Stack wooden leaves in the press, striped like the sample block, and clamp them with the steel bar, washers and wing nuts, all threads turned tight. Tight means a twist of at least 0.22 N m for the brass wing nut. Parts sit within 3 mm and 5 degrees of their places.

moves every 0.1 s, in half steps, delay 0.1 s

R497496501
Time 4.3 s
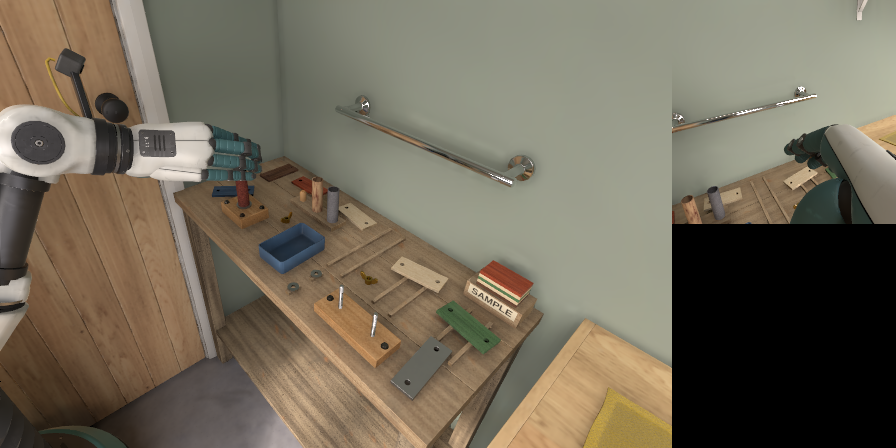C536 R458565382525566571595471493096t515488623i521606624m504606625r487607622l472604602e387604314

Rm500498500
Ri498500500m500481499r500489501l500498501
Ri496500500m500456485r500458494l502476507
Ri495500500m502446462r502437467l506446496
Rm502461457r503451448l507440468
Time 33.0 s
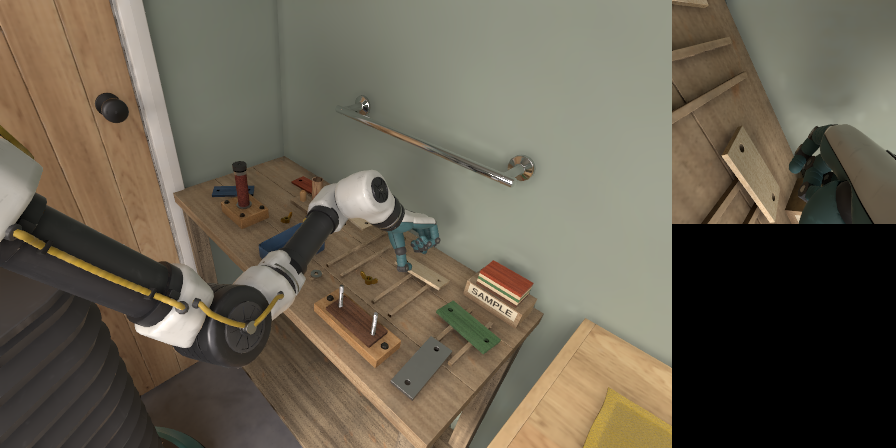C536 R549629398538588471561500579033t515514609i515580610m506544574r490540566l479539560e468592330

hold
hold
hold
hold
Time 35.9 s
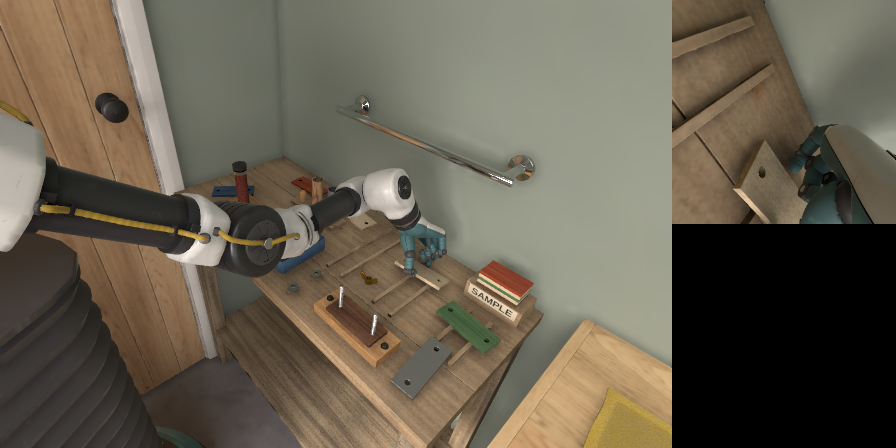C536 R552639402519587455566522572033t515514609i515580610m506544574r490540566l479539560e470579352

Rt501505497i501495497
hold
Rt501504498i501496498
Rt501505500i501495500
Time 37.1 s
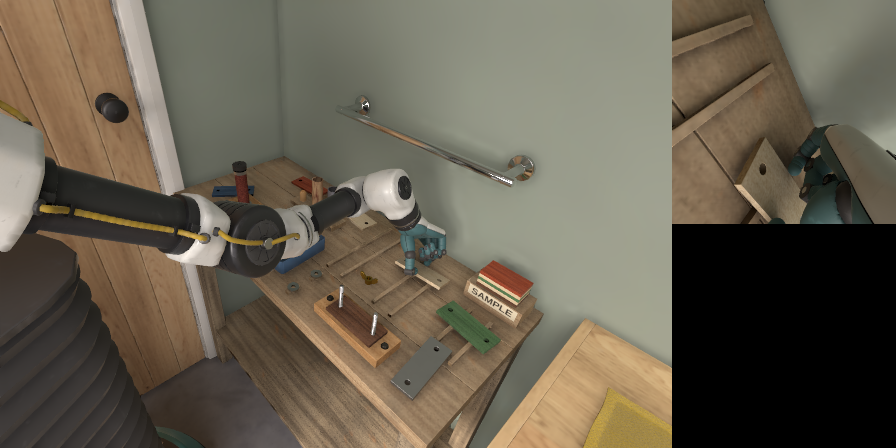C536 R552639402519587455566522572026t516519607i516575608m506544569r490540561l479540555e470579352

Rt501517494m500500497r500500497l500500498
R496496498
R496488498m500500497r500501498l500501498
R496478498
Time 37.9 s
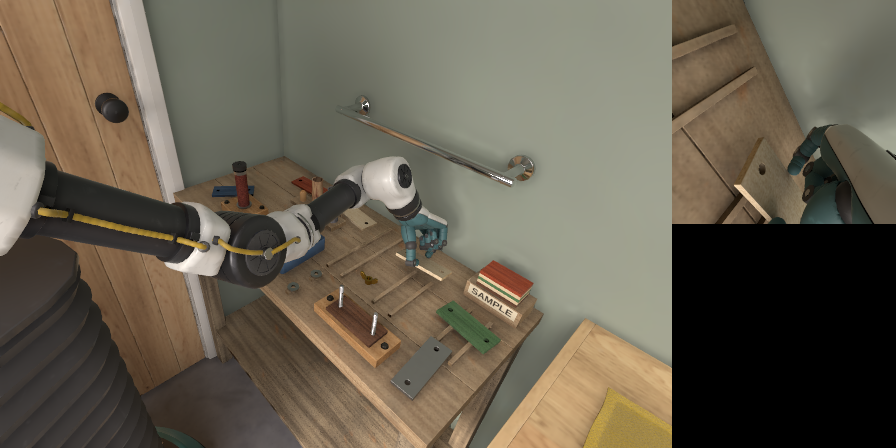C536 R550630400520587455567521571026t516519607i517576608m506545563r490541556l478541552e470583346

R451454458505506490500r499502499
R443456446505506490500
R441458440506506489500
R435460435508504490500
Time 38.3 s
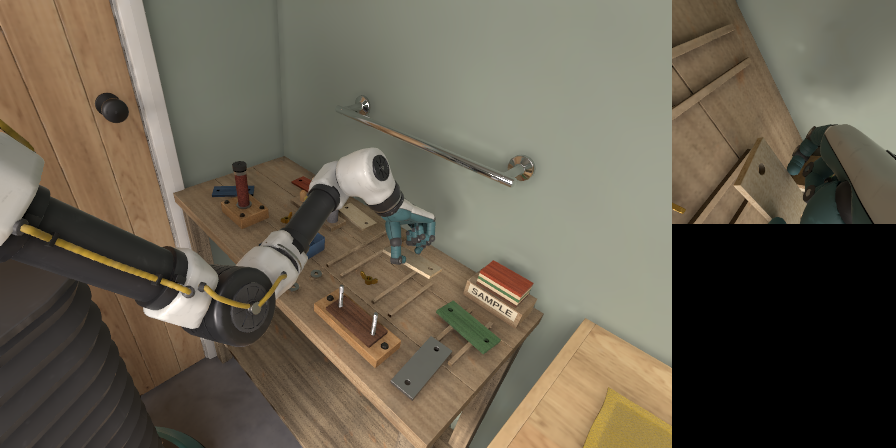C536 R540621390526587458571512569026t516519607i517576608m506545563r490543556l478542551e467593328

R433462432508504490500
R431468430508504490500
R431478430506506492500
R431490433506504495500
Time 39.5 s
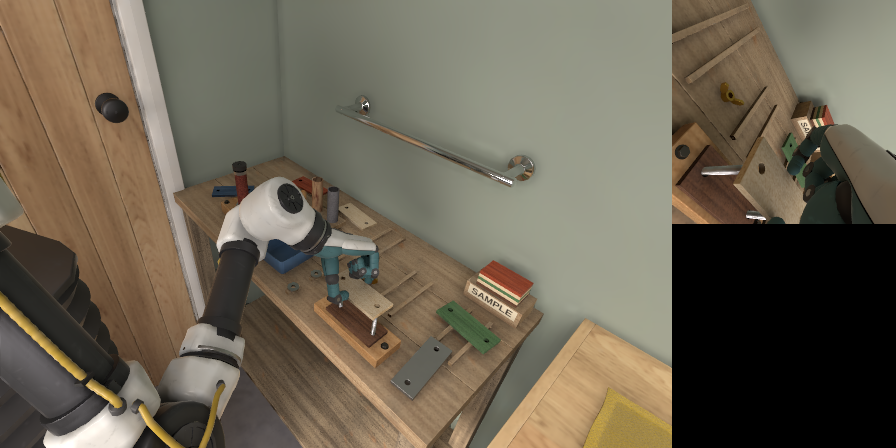C536 R515618364532588466575499566026t517519607i517576608m506545563r490543556l478542551e461597291

hold
R499498501
R497500503
hold
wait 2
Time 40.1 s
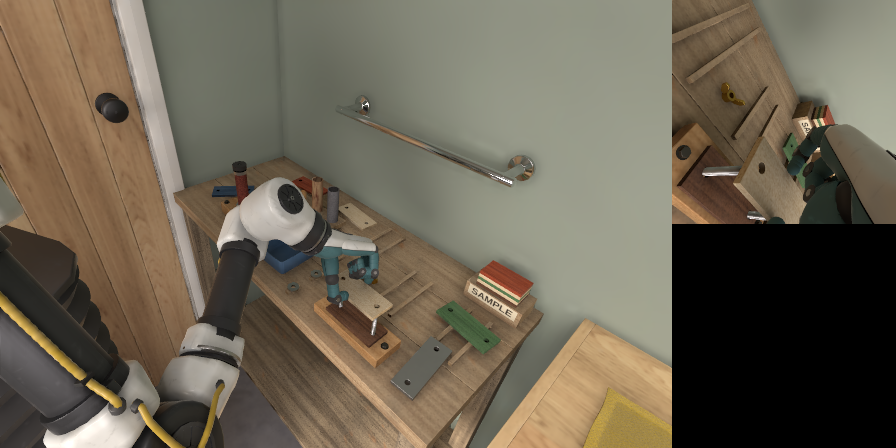C536 R514618365532588466575499566026t517519607i517576608m506545563r490543556l478542550e460598291

R497502500503498500500
R497508500506496500500
R499510499
R499508499
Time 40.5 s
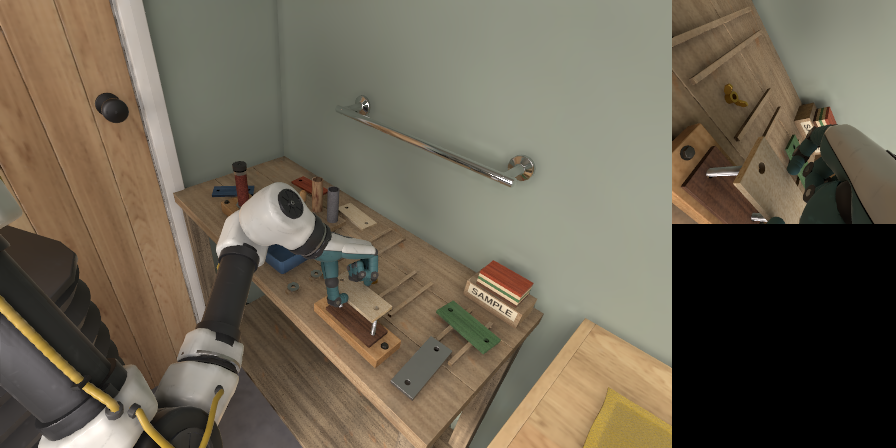C536 R514620364533589468573497568026t517519607i517576608m506545563r490543556l478542550e461597289

R497508500
R499508501
R499504501
hold
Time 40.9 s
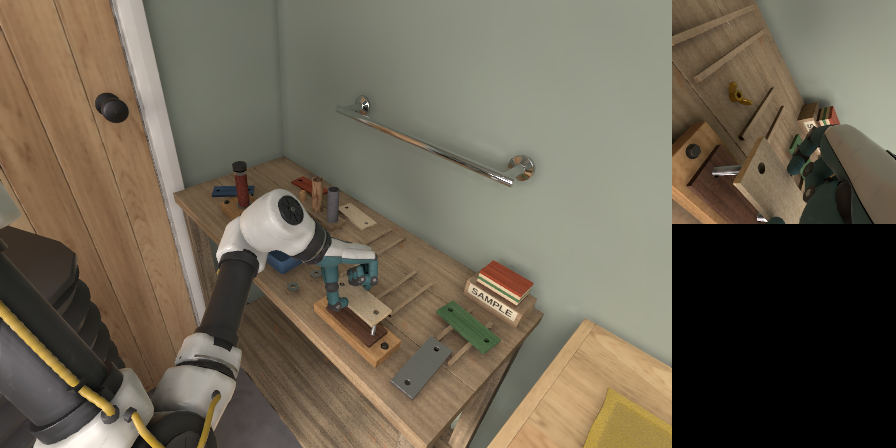C536 R515622364533589468574497568026t517519607i517576608m506545563r490543556l478542550e459597288

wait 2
R499514501
R499532501
R497540500
R497538500
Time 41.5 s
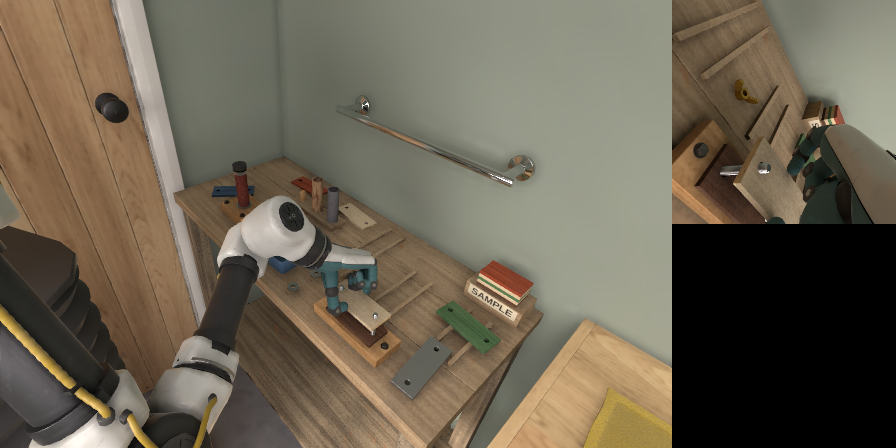C536 R515627364532589468574497568026t517519607i517576608m506545563r490543556l478542550e456599289

R499532501
R499522501t501512496i501487495
Rt500504499i500495499
R497500500t499499500i500501500
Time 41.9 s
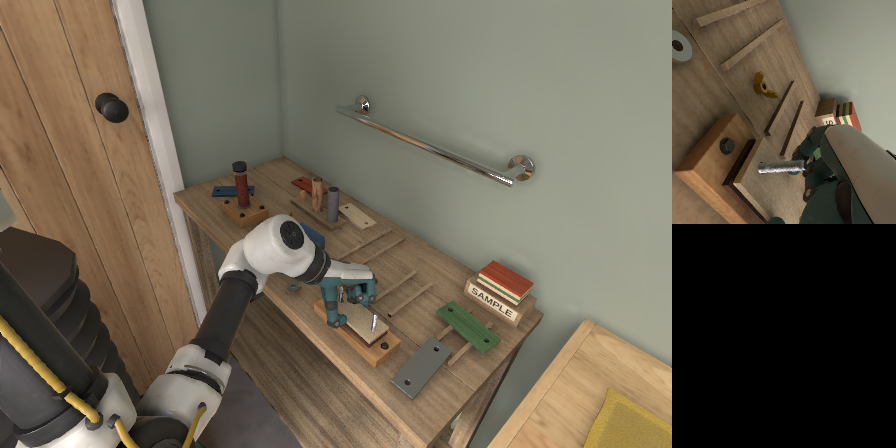C536 R514633364532589468574497568026t517519607i517576608m506545563r490543556l478542550e453600289

Rt499497501i500504500
R499498501t500495503i500505502
Rt499496502i499504502m500499504r500499502l500499501
Rm500498507r500498506l501498505
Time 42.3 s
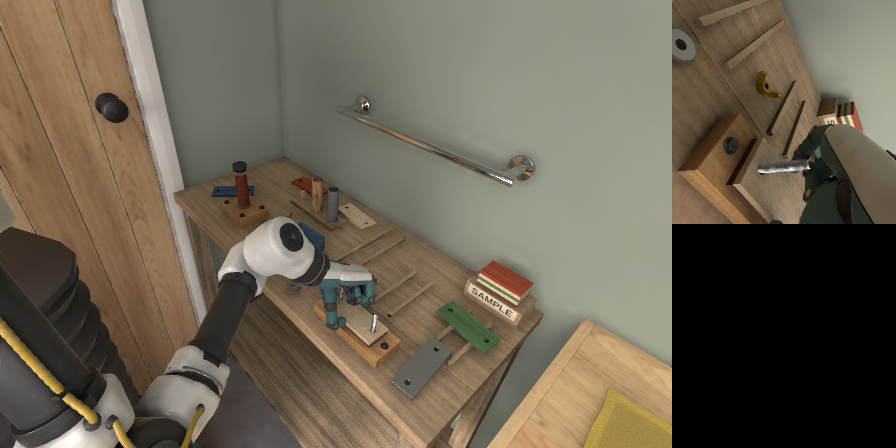C536 R514633364533589468574497568032t516515609i517580610m506545563r490543556l478542551e453600289

Rt499499500m500498507r500499504l501499504
Ri499500500m500500506r501497504l500500504
Rm500501505r501498504l501499504
Rl501499504
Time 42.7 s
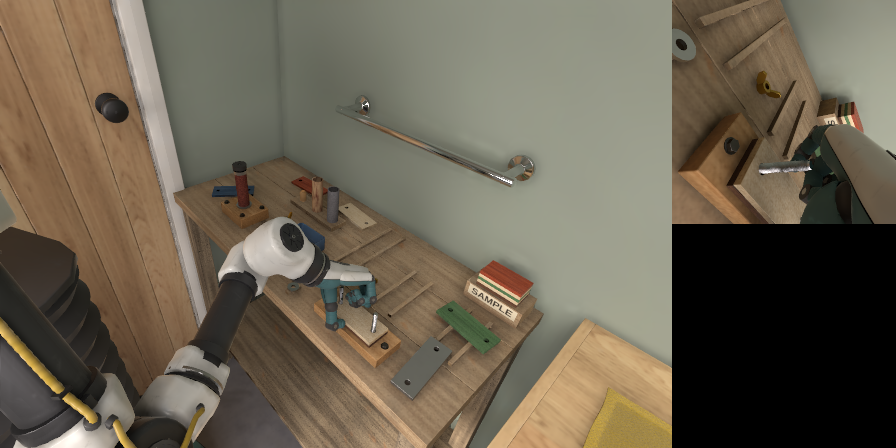C536 R514633364533589468574497568033t515514610i515581610m506543572r490540562l478540556e453600289

Rr500500502
Rr499500502
R499492501l500500501
R499474501r500501501
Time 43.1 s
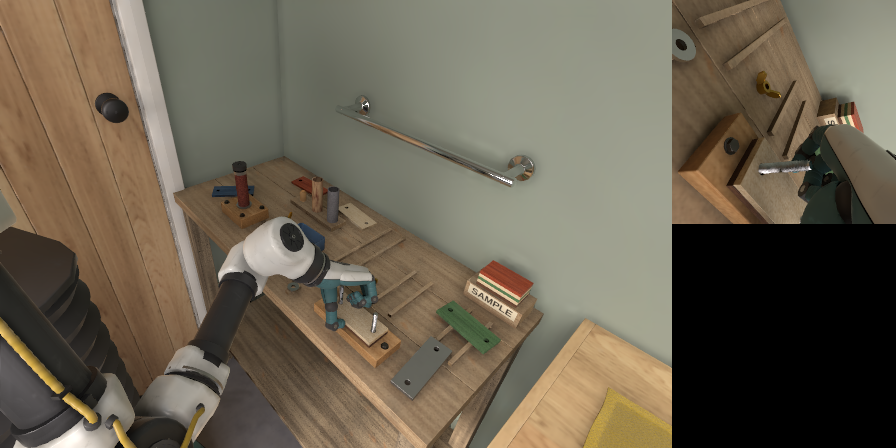C536 R514633364533589468574497568033t515514610i515581610m506544574r490539565l479539559e453600289

R500454500r500501501
R507434505
R519426512500502500500
R552442528499506501500
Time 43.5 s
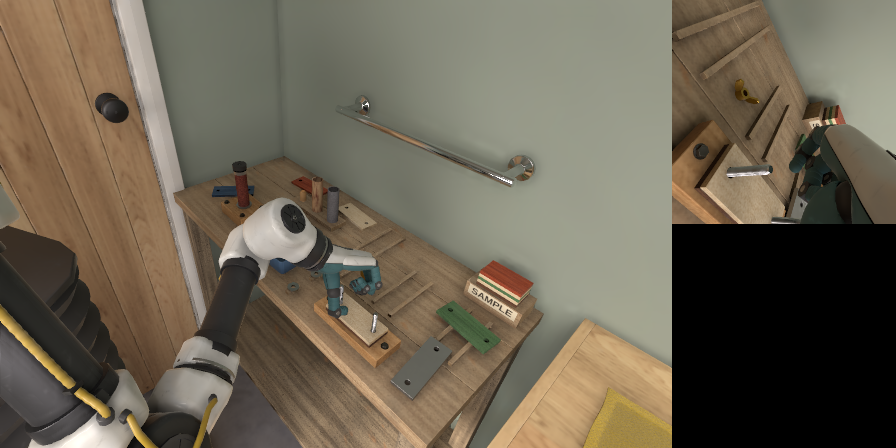C536 R517621365533589468574497567033t515514610i515581610m506544574r490540566l479539560e461597290

R585468537497510500500
R605490532497510500500
R607508519497508500500
R605522502497508500500
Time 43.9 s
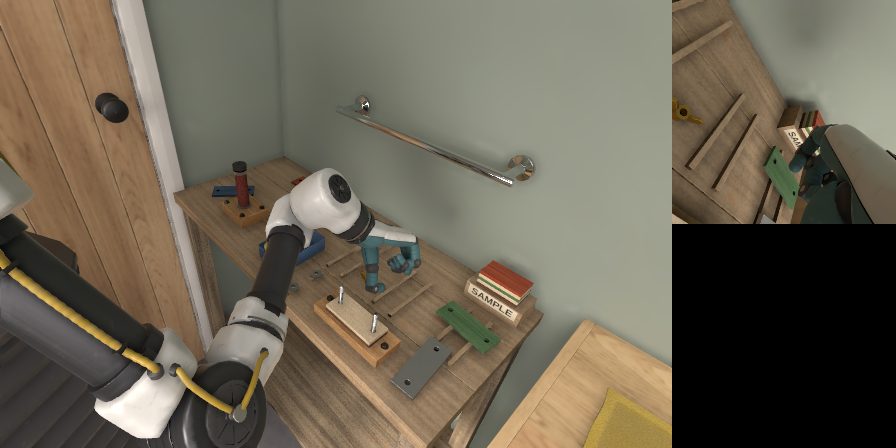C536 R537618371529589464578499562033t515514610i515581610m506544574r490540566l479539560e472592302

R601532489499508499500
R599536481499506499500
R595538476500506497500
R578532478501504499500
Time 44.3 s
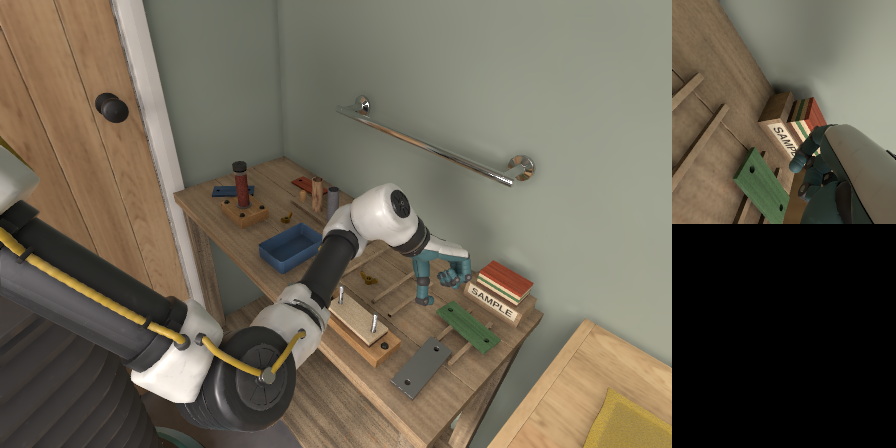C536 R558626368527588462582500558033t515514610i515581610m506544574r490540566l479539560e478587308

R556526482501502499500
R530512489
R509502495
hold
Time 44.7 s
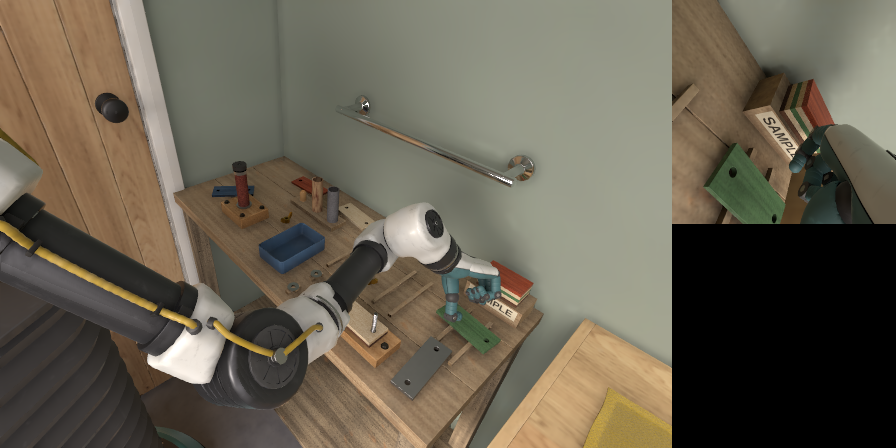C536 R567630366527588462582500557033t515514610i515581610m506544574r490540566l479539560e479586311

hold
hold
hold
R499512499500502500500
R497526497
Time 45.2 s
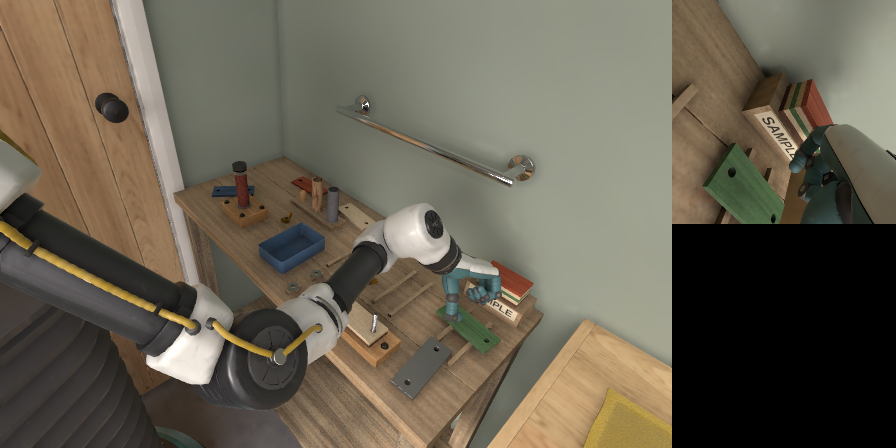C536 R567630366527588462582499557033t515514610i515581610m506544574r490540566l479539560e479586311

R496530498
R497526500
R497522500
R497516500
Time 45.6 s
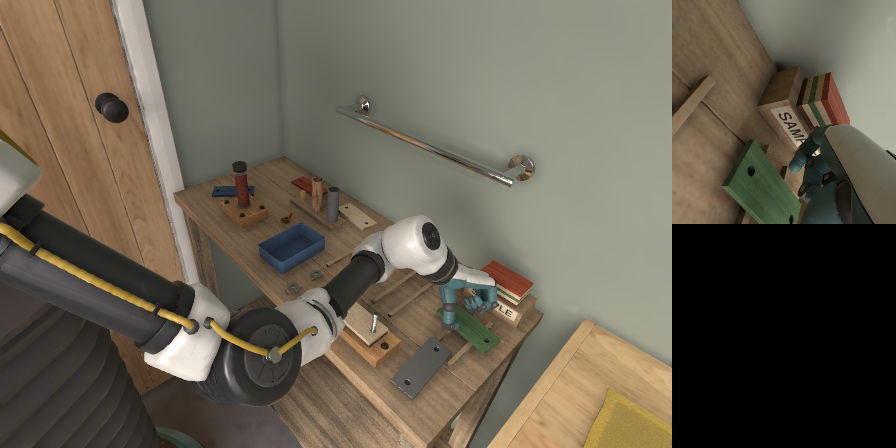C536 R567637366527588462583500556033t515514610i515581610m506544574r490540566l479539560e477588313

hold
hold
R499496499
Rt501504497i501495497
hold
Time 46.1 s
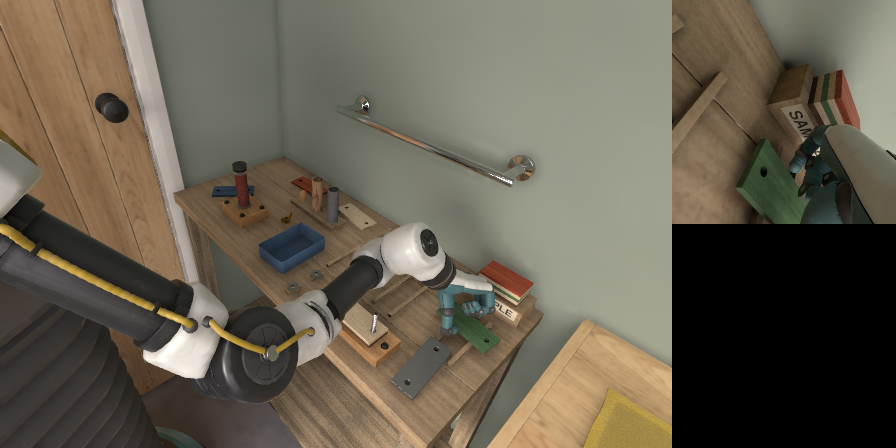C536 R567639366527588462583499556033t515514609i515580610m506544574r490540566l479539560e477588314

Rt501504497i501495498
Rt501505499i501495500
Rt500501500i500499500
Rt500504499i501496499m500500499r500500499l500500499
Rt500505499m500500498r500500498l500500498
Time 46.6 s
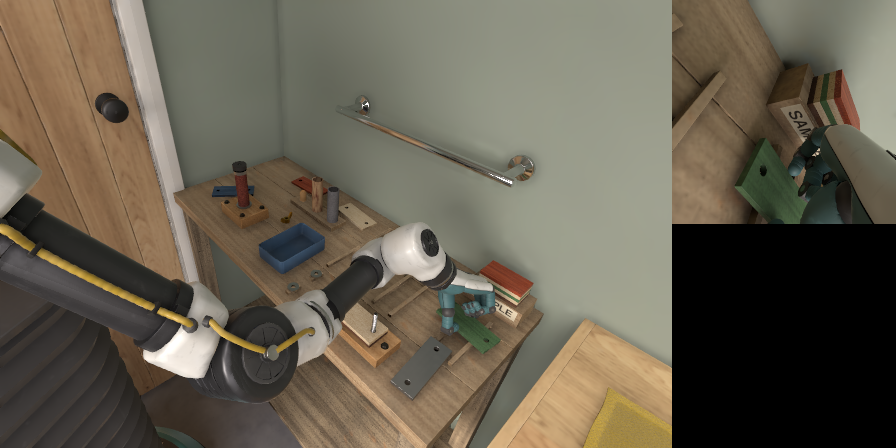C536 R567639366527588462583499556026t517518607i516575608m506544573r490540566l478539559e477588314

Rt500506499i501495499m500500497r500500497l501500497
Ri501494498m500500497r500500497
Rt500507499i501493498m500500497l500501498
Rt500507498r500501498
hold
Rt501509498i501491497m500500498r500501498l500500499
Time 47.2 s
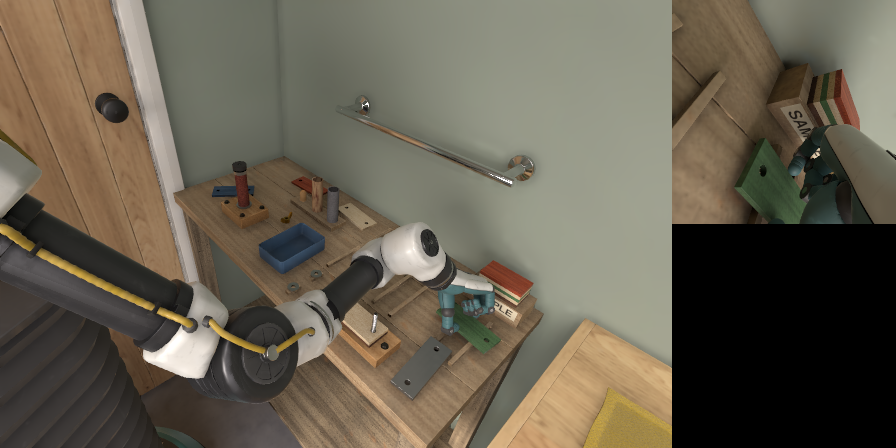C536 R567639366527588462583499556026t516518607i517575608m506544569r490541561l478540556e477588314

R497496497
Rt500510498i501490497l501500498
hold
Rt501511497i502489496m500500499r500501499
hold
Rt501513497i502487496m500500498r500501498l500501499
R497488500
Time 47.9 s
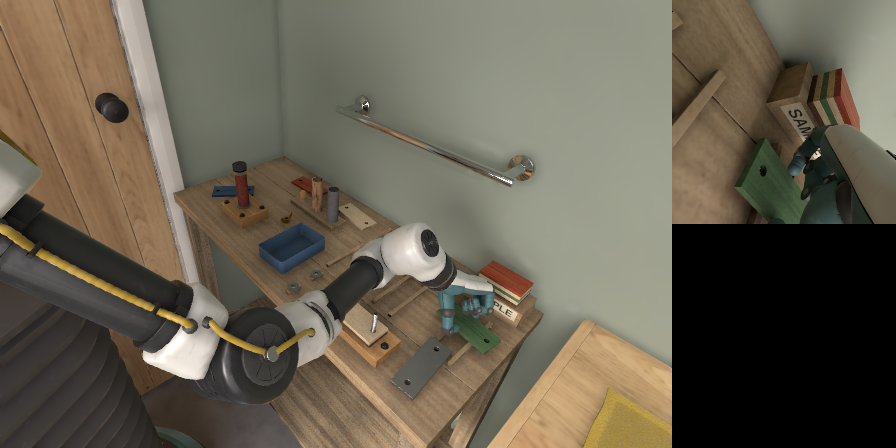C536 R567639365527588462583500556026t516519607i516575608m506544566r490542559l479540553e477588313

R497478500t501514496i502486495l500501499
R496460501
R487450501t501515495i502485494m500501499r499500499l500500499
R464444508499498499500
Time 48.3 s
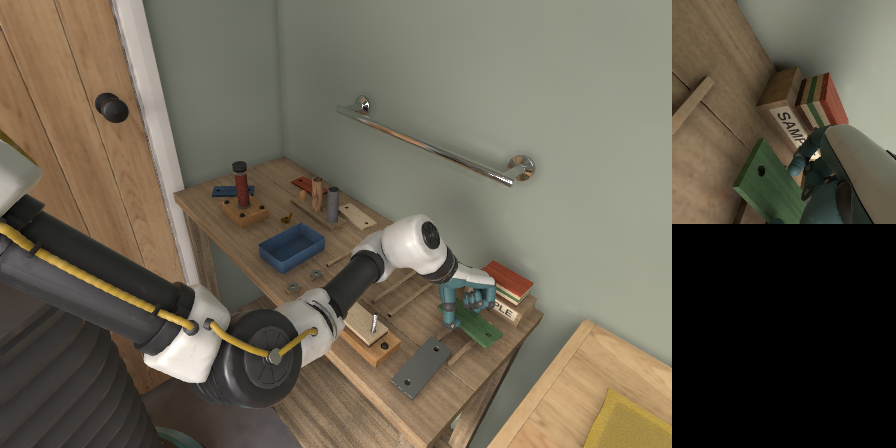C536 R566632366527588462583499556026t517519607i516575608m506544565r490542558l478541552e478587311

R439446513497496497500t501517495i503484494m500501498r500501499
R420448516497494497500
R411450515499494499500
R407454514499494499500
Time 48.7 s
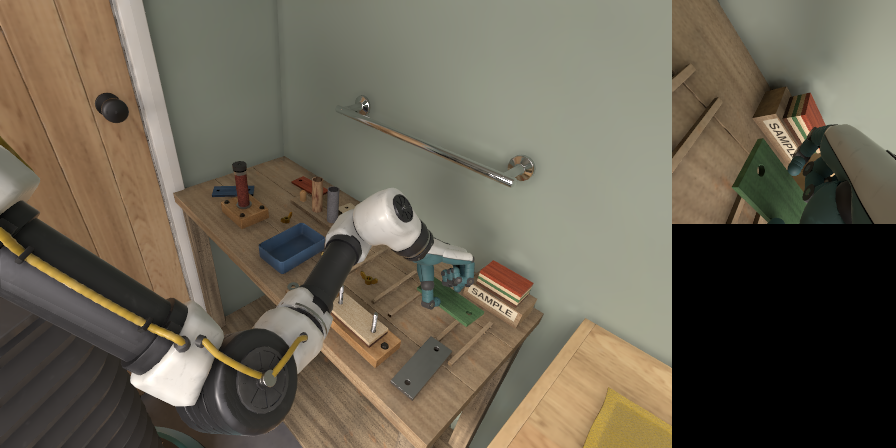C536 R551622369530587462580498559026t516519607i517575608m506545563r490543557l478541552e476589304

R406458510500494500500
R404466501500494500500
R403472494501494501500
R406488485501494501500
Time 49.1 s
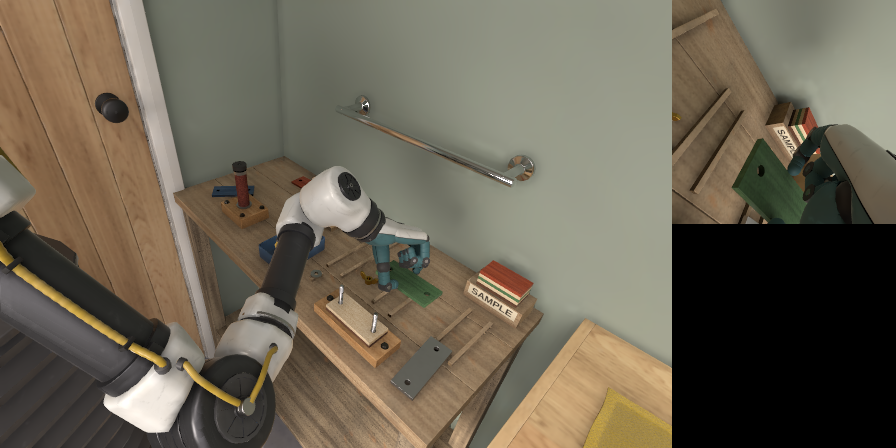C536 R531615369533587464577497563026t516519607i517575608m506545563r490543557l478541552e470593298

R410502479501494504500
R426514478
R446516482500498503500
R471510489
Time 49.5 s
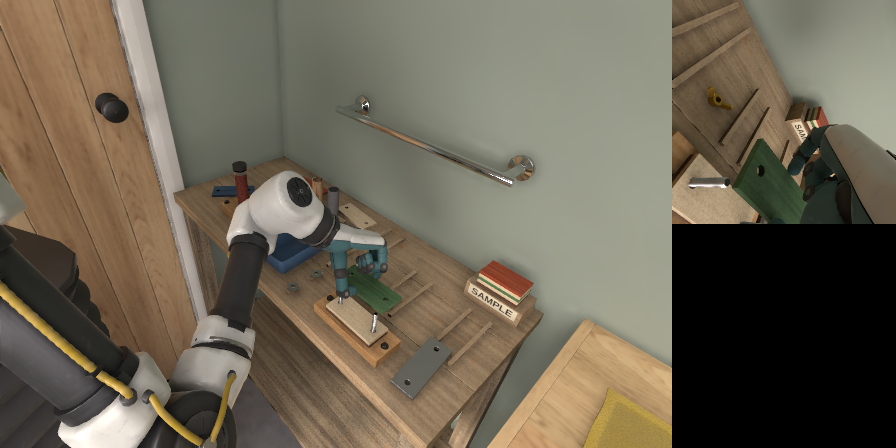C536 R515617365532588466575498566026t516519607i517575608m506545563r490543557l478541552e461597292

hold
R499498501500500503500
hold
hold
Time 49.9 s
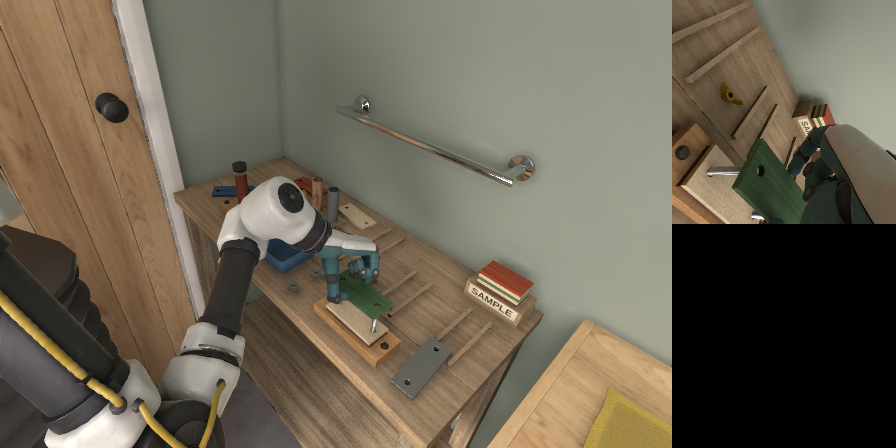C536 R514618364531589465575499566026t516519607i517575608m506545563r490543557l478541552e461597291

hold
hold
R497498503
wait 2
R499496501
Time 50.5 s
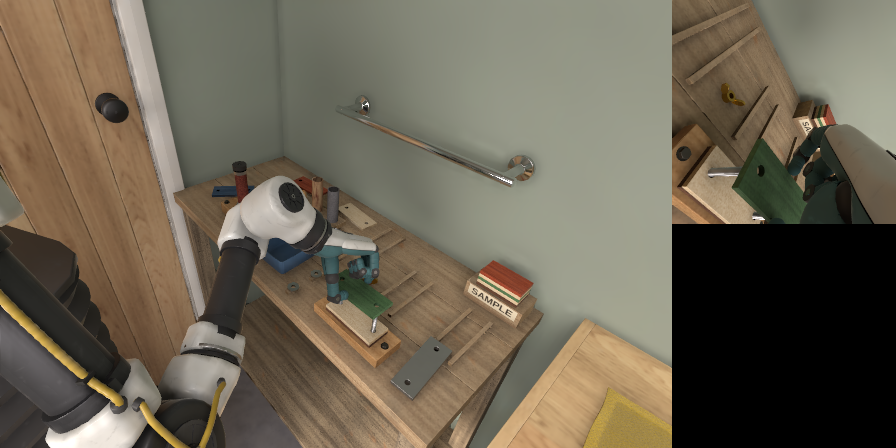C536 R514618365531589465575499566026t516519607i517575608m506545563r490543557l478541552e460598292

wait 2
R497504500501500501500
R497510500504502504500
R499512499
R500510500
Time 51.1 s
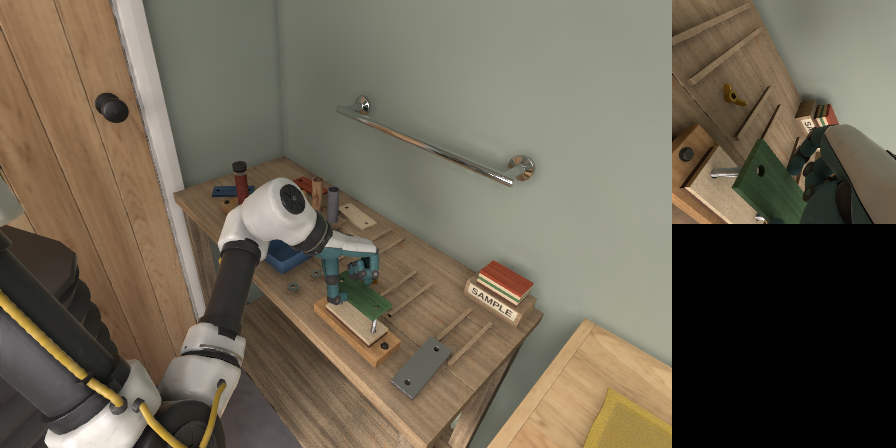C536 R514619365529590467576500565026t516519607i517575608m506545563r490543557l478541552e461597291

R499510501
R496508501
R497504500
hold
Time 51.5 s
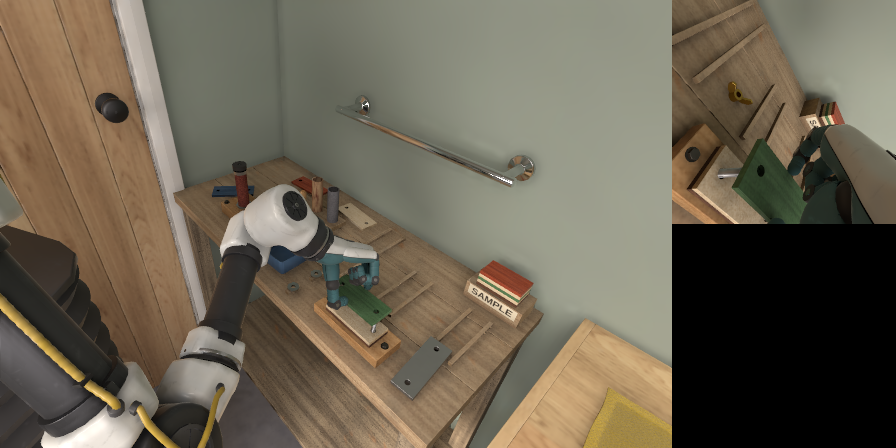C536 R514622365529590467576500565026t516519607i517575608m506545563r490543557l478541552e460598291

hold
hold
R497518503
R497540503
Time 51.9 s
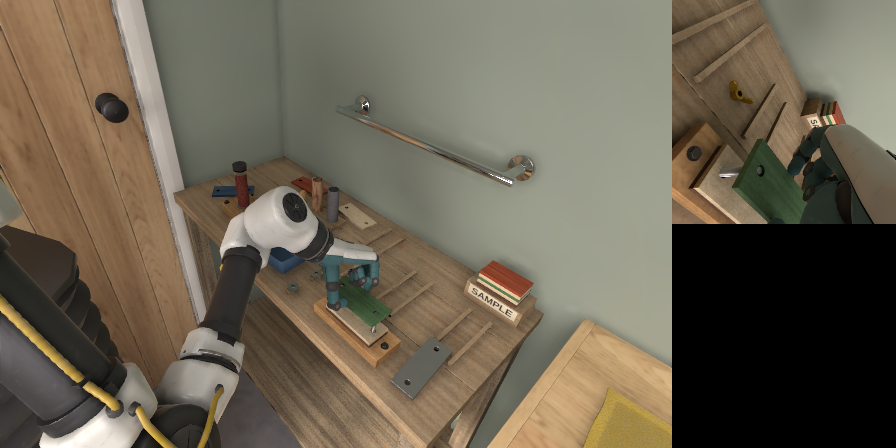C536 R514623365529590467576500565026t516519607i517575608m506545563r490543557l478541552e459598291

R497546500
R499534499t501513496i501487496r500500499l500501499
R500518500t500504499i500495499l500500499
R499504501t499499500i500501500r500500501l500500501
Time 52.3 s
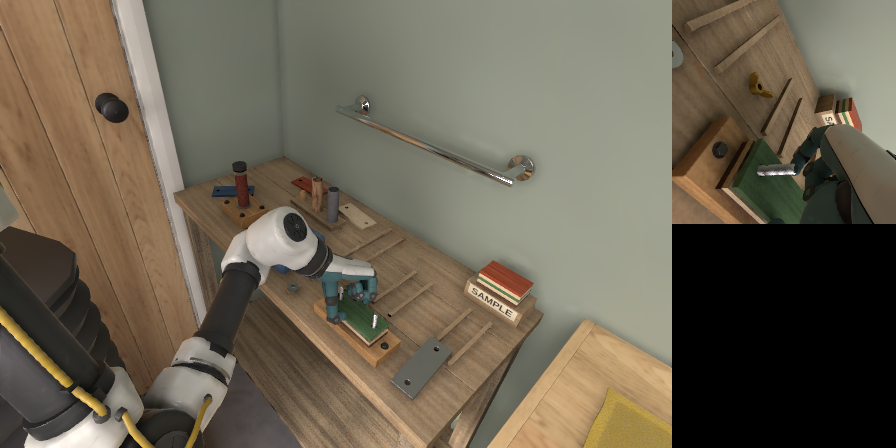C536 R514631365529590467576500565026t516519607i516575608m506545563r490543556l478542551e455600291

Rt499497502i500503500r500500501l500499501
Rt499495503i500505502
Rm500499503r500500502l500500502
Rt500498501i499502502m500499506r500498504l500500502
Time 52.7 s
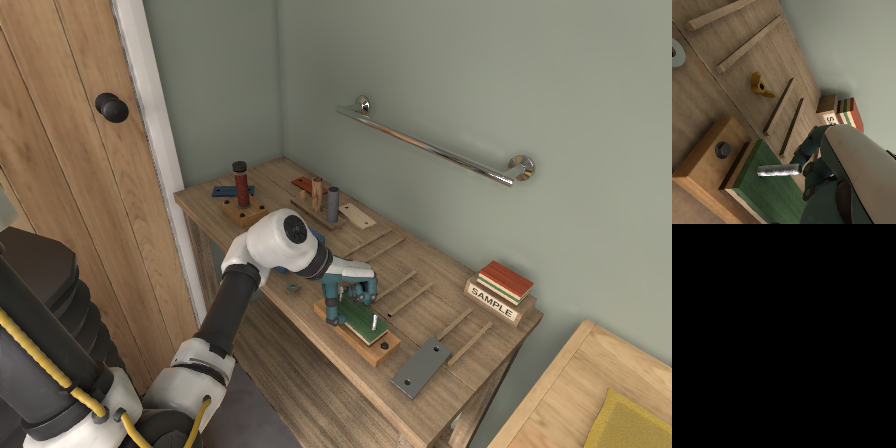C536 R514631365529590467576500565033t515514610i516580610m506545564r490543558l478541552e455600291

Rt500499499m500500506r500500504l501499505
Rm500500506r500498505
Rm500499505l500500503
Rm500499504r500498503l500500502
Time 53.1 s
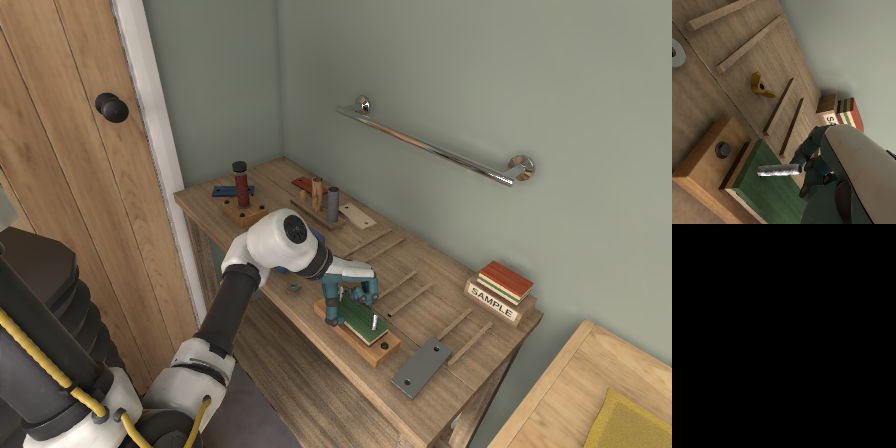C536 R514631365529590467576500565033t515513609i515580611m506544572r490541564l478540557e455600291

R499494501r500500502l501499502
R499478501
R499458501
R502438511504500502500
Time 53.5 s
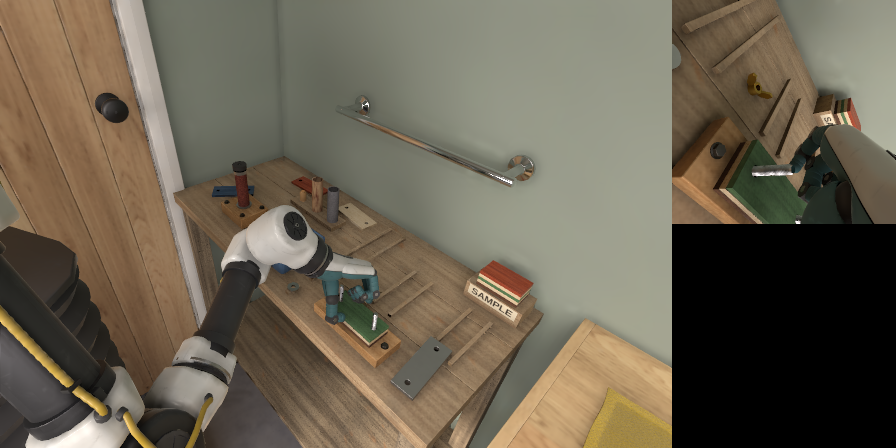C536 R514627365529590467576500565033t515513609i515580611m506543574r490541566l479539559e457599291

R512428525506500503500
R523438552511502509500
R532460577516502512500
R534480594521502514500
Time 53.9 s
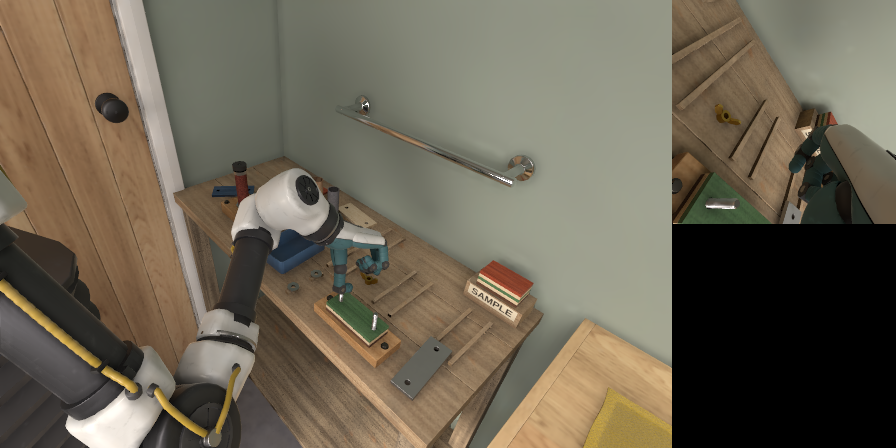C536 R519616375523594474577499564033t515513609i515580611m506543574r490541566l479539559e465596300

R528496599522502515500
R521508597523502517500
R515518597525502518500
R511522595523502517500
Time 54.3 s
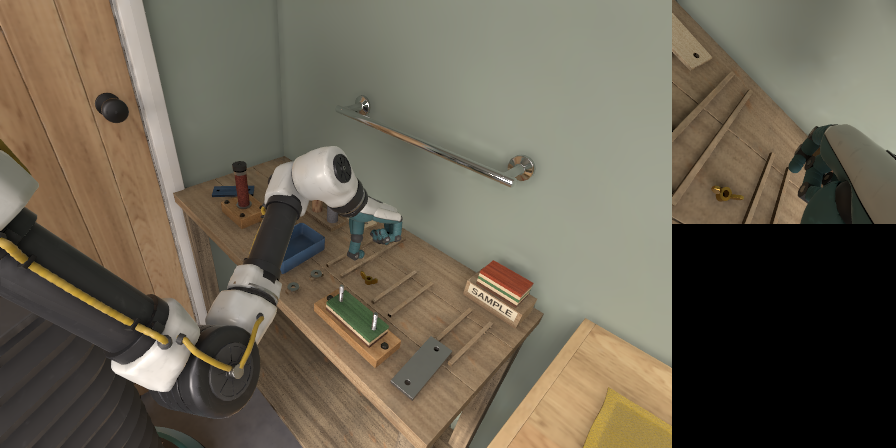C536 R524618396511599489578498563033t515513609i515580611m506543574r490541566l479539559e465596318

R509526597525502515500
R507526597525502515500
R505528595523502517500
R504528596523502517500
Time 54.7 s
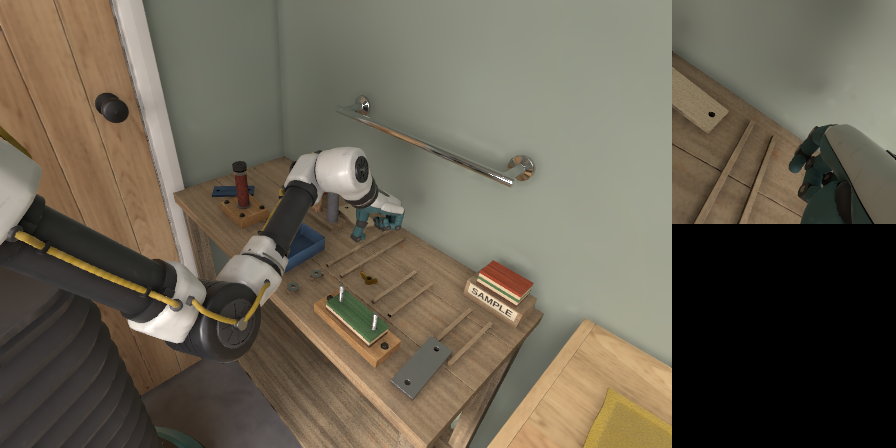C536 R526624418498600505579498561033t515513609i515580611m506543574r490541566l479539559e463593335

R502528595523502517500
R498528593523504514500
R497526589523504514500
R495522575521504511500
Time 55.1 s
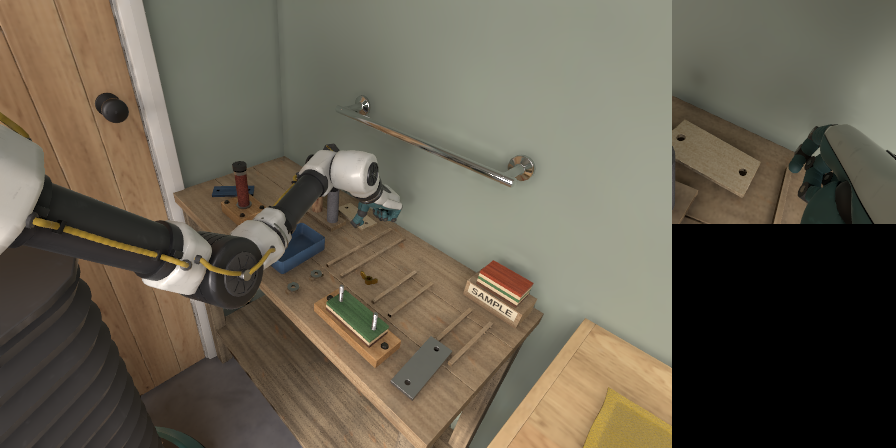C536 R526630438486597522580498560033t515513609i515580611m506543574r490541566l479539559e462586350

R494514556517504509500
R494508529
hold
R497498497501500499500
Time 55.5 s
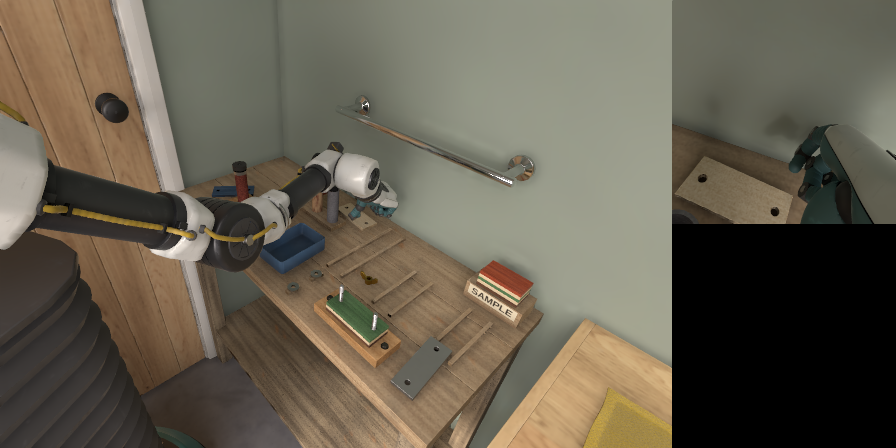C536 R525632447482594529581498558033t515513609i515580611m506543574r490541566l479539559e462581357

hold
R497500497
R499512496
R500524494
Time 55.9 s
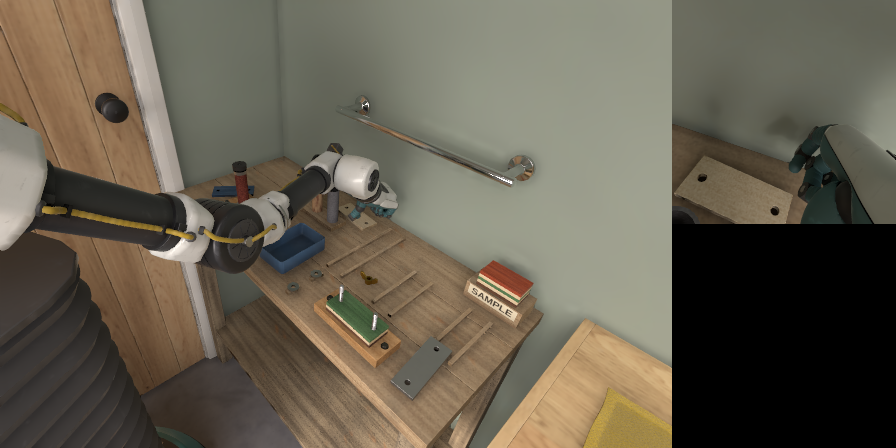C536 R525634446483594529581497558033t515513609i515580611m506543574r490541566l479539559e462581357

R499528496501500501500
R497526497
R496520498
R496514498
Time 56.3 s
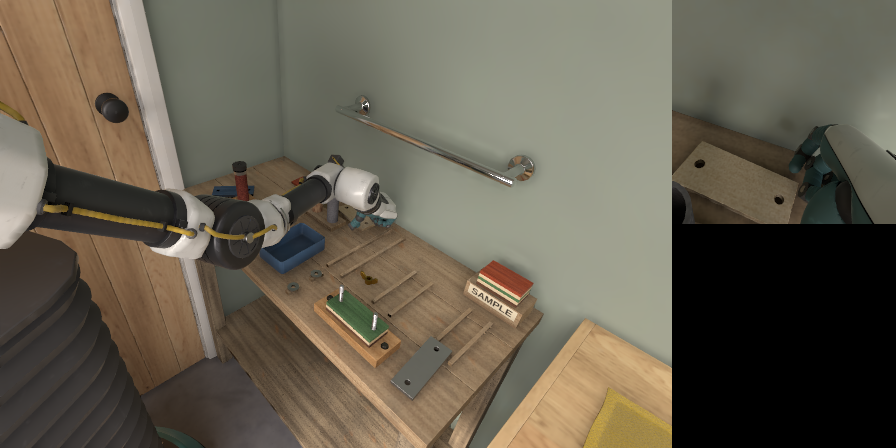C536 R525640446482594530581497558033t515513609i515580611m506543574r490541566l479539559e462580358

R497506497
hold
hold
Rt501505498i501495497
hold
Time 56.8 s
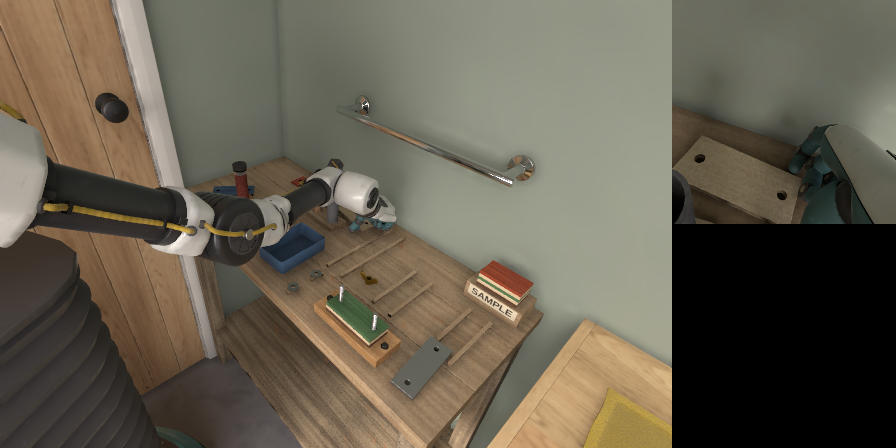C536 R525641446482594530581497558032t516514609i516579610m506543574r490541566l479539559e462580358

Rt501505498
hold
Ri501495499
Rt500502500i501494499m500500498r500500498l500500498
Rt500503499i501494498m500500497r500500497
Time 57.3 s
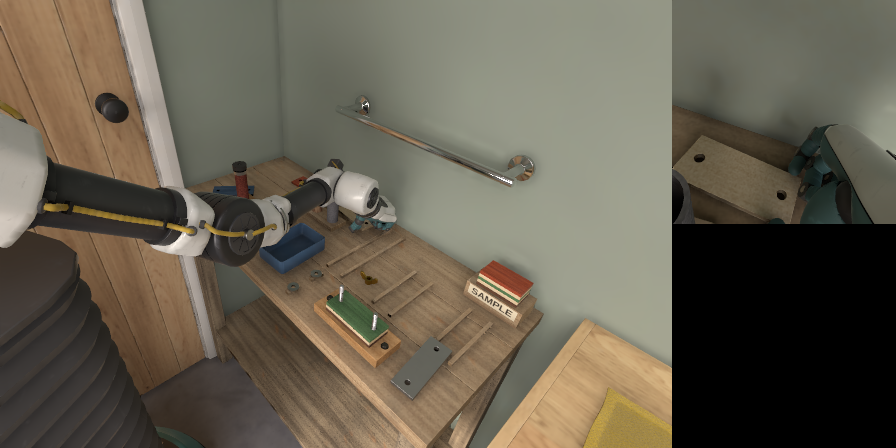C536 R525641446482594530581497558026t517518607i516575608m506543574r490541566l479539559e462580358

Rt500505499i501494498m500500497l500500497
Rt500506498i501493498m500500497r500500497
Ri501492498m500500497r500500497l500501498
Rt499507498m500500497l500501498
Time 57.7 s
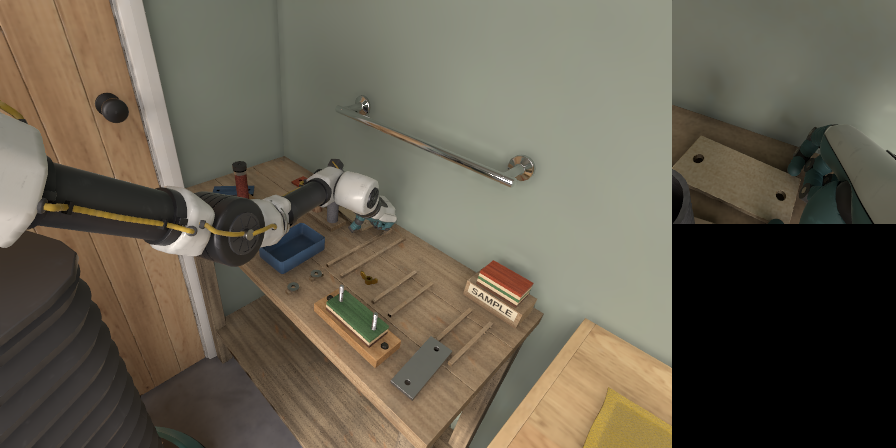C536 R525641446482594530581497558026t517518607i517575608m506543569r491540561l479539556e462580358

Rt499508498i501490497m500500497r499501498l500501498
hold
Rt500509497i502489496m500501497r500501498l500501498
R497496497
Rt500510497i502488496m500501498r500501498l500501498
hold
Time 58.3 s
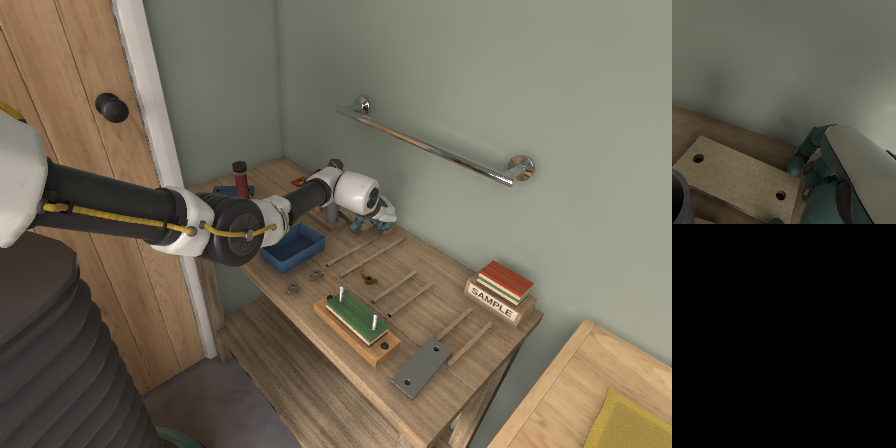C536 R525641446482594530581497558027t517518607i517575608m506545564r490542557l478541552e462580358

hold
R497486497m500500499r500501498
R497474497
R499458499
R497452500
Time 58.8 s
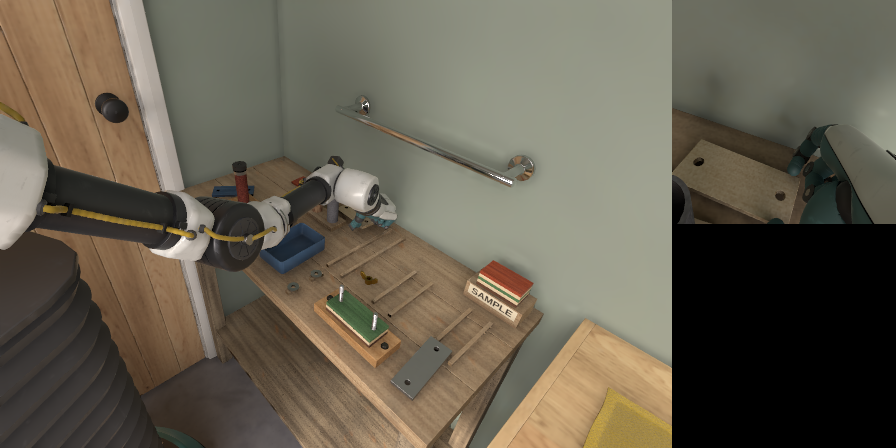C536 R525637446482594530581497558027t517518607i517575608m506545563r490543556l478542551e462581356

R496466498
R496486498
hold
hold
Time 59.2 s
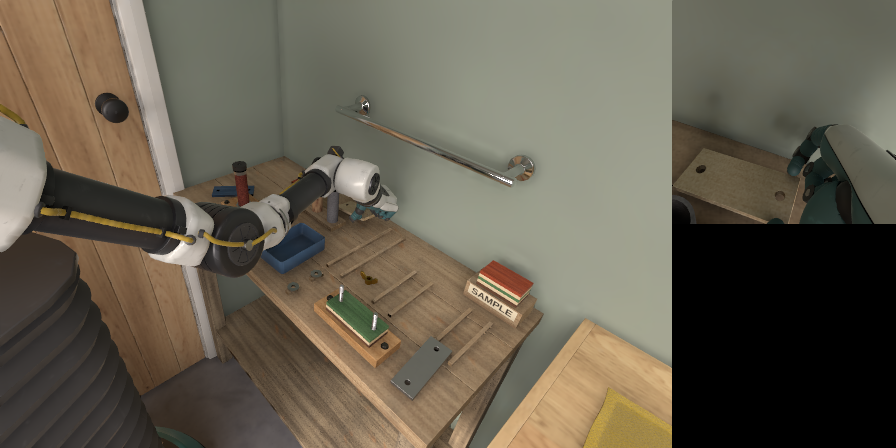C536 R525633445482594530581497558027t517518607i517575608m506545563r490543556l478542551e462582355

hold
R512482484
R527472465
R541474450
R545484443
